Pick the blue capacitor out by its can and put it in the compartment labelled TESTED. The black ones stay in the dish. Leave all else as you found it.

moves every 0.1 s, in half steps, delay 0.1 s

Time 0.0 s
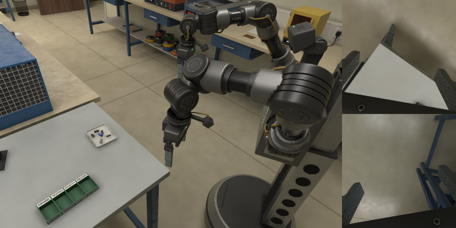C538 R523632493500600500461500408110e597568506 L510644380500600500461500408110e568566351

hold
B504500495
B514500482
B527499464
R493504509 L493502509 B539498447
R493506513 B548497437
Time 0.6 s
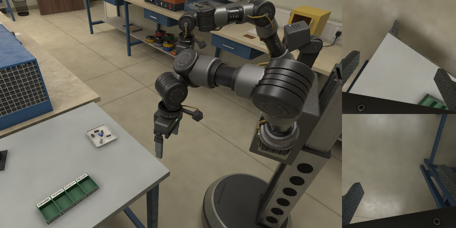C538 R520632503500600501455500411110e595568511 L500644391499600501455500411110e559566357

L497500508 B553497432
B552497432
L502498500 B548497437
B539498448
L504498498 B528499464
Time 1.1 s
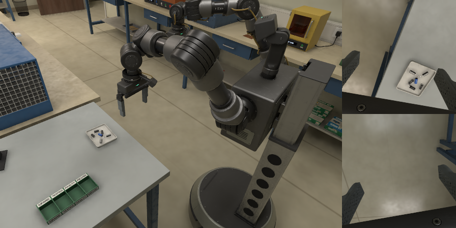C538 R514632545500600500435500424110e590567533 L468644441500600500436500424110e518566392

B514499482
R503496490 L505496490
L505498490
hold
hold
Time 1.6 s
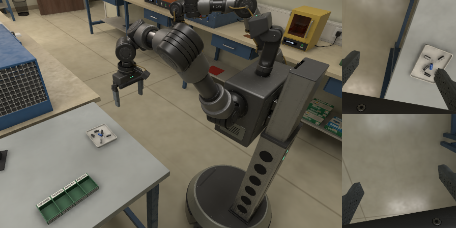C538 R515632552500600500432500427110e588568540 L464644450500600500432500427110e508566404

L498500504
hold
hold
hold
hold
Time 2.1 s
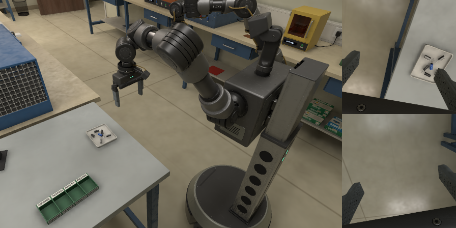C538 R514632553500600500432500427110e588568540 L464644451500600500432500427110e508566403

hold
L488510497502514500460e485514491 B500500500
L473524490504530502460e468528480
L451544484508552501460e449550468
L436556479512570503500e447556468
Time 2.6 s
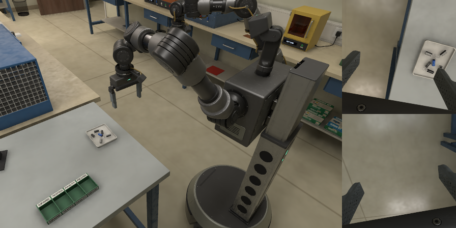C538 R515632553500600500432500427110e589568540 L460647449499600502422501437102e505569402

L428564476512580503460
L428564476512584505460
L428566476514586505460
L428566476514584505473
L432570477512580503500
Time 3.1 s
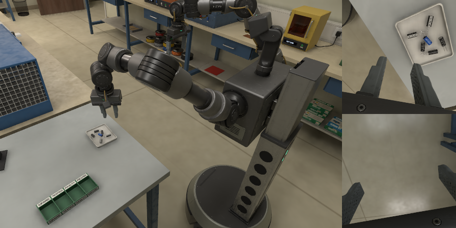C538 R514632553500600500432500427110e589568540 L442663443503599513400503504030e494581397

L443570485510572503500
L461558491508554501500
L480542498506534500500
L492522499504518500500
L498508500
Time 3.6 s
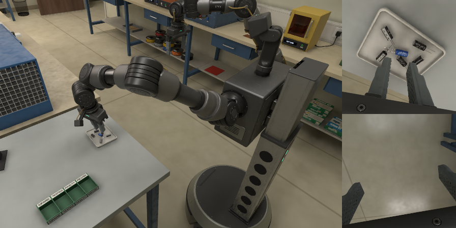C538 R514632553500600500432500427110e588568540 L431678440511598518414501551024e484589403

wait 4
L500498502
hold
hold
hold
L502510502
L502520502
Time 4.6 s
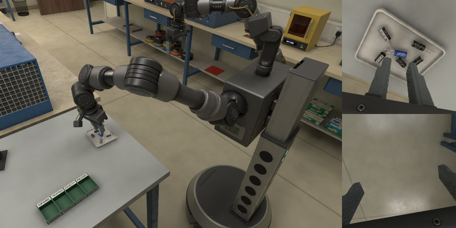C538 R514632553500600500432500427110e588568540 L431678440511598518414500552024e483590404

L502524502
L500518502
L500514502
L502512502
L502508502
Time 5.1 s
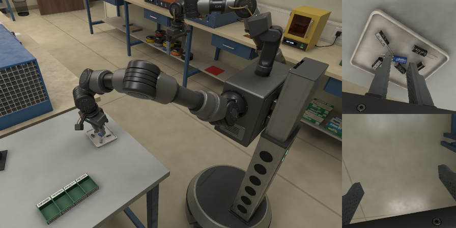C538 R514632553500600500432500427110e588568540 L431683441511598518414500552024e482592403

hold
hold
L500500500500500500497
hold
hold
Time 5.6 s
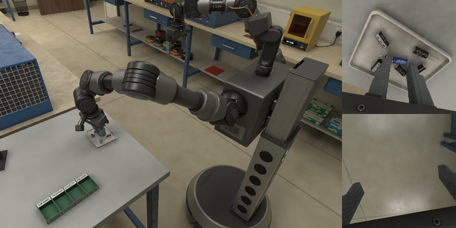C538 R514632553500600500432500427110e588568540 L431684441511598518414500552024e482593403

L502498500500500500497
hold
L500500500500500500497
L500500500
hold
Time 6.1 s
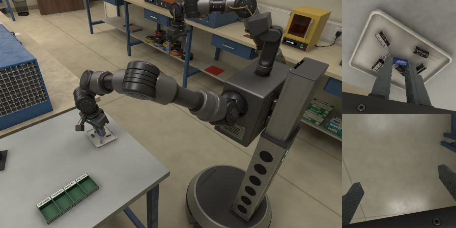C538 R514632553500600500432500427110e588568540 L431684441511598518414500552019e482593403

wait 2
L494498504
L489498509
L487498509
L491494507
L494480504
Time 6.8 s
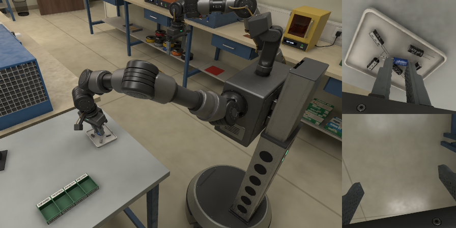C538 R514632553500600500432500427110e588568540 L430684442511598518414500552019e481593405

L498464500
L499456488498500502500
L498458470498502502500
L493474434496504502500
L488490401494508504500
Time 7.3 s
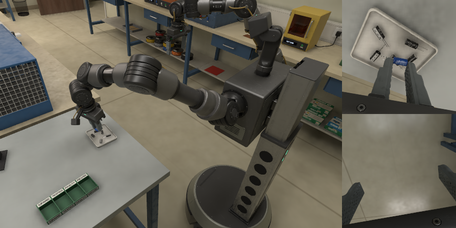C538 R514632553500600500432500427110e588568540 L429676440510598517415500552019e483589406

L484500379492508505500
L484502373492510505500
L484504373493510507500
L484504373493510507500
L484504371491510507500
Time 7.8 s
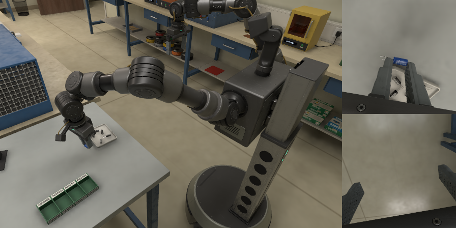C538 R514632553500600500432500427110e588568540 L425675411507599512419499559019e486588399

L484504371490510505500
L484504373490508505500
L482504373493508507500
L484504375493510507500
L485502387492510505500
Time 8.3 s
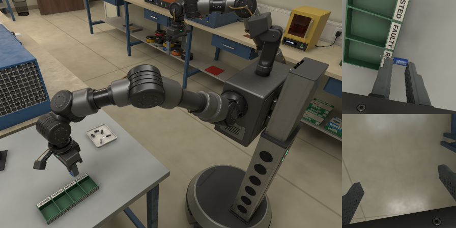C538 R514632553500600500432500427110e589568540 L421676379503600505424499565019e485593394

L489502413492506505500
L491502442494504504500
L496500472
hold
hold
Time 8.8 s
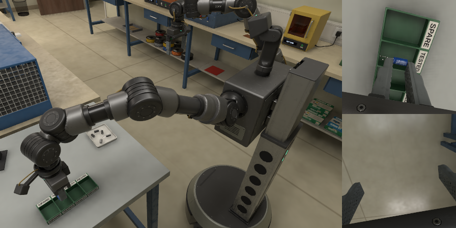C538 R514632553500600500432500427110e588568540 L419676359500600500428500569019e483600391

hold
L500514500
L500526500
L500536500
L498532500
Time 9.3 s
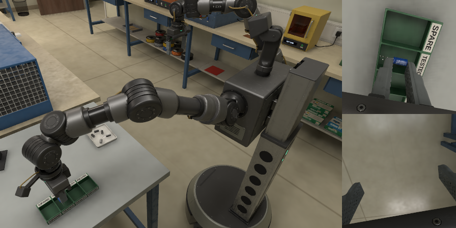C538 R514632553500600500432500427110e588568540 L419680359500600500428500569019e483601390

L500526500
L500516500
L500508502
hold
hold
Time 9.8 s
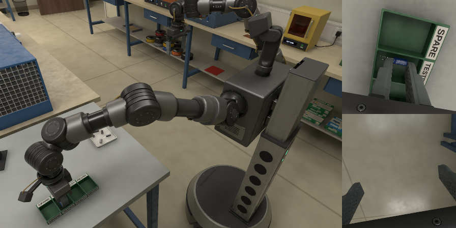C538 R514632553500600500432500427110e588568540 L418685359500600500428500569019e482604389

hold
L502498500500500500505
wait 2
L500500500
L500494500
L500482500
L500468500
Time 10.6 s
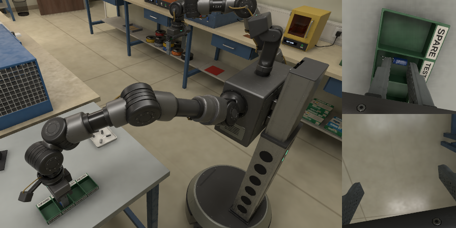C538 R514632553500600500432500427110e588568540 L418685359500600500428500569024e482604389

L500458500
L502450500
L500442502
L500444500
L500456500
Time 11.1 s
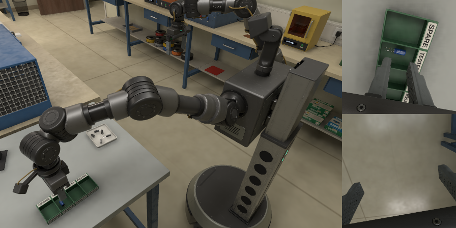C538 R514632553500600500432500427110e588568540 L418674359500600500428500569024e483599391

L502472500
hold
hold
hold
hold
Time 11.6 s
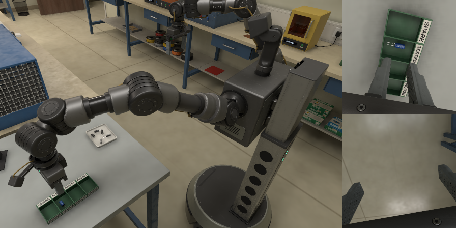C538 R514632553500600500432500427110e588568540 L419667359500600500428500569024e483597393

hold
hold
hold
hold
hold
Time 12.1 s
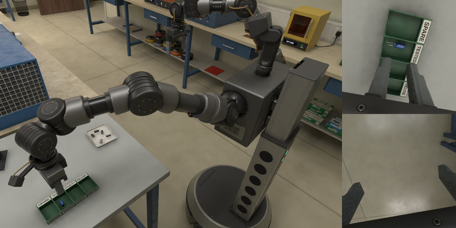C538 R514632553500600500432500427110e588568540 L418667359500600500428500569024e483597393

hold
hold
hold
hold
hold
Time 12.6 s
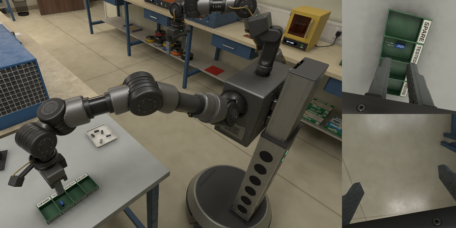C538 R514632553500600500432500427110e588568540 L418667359500600500428500569024e483597393

done
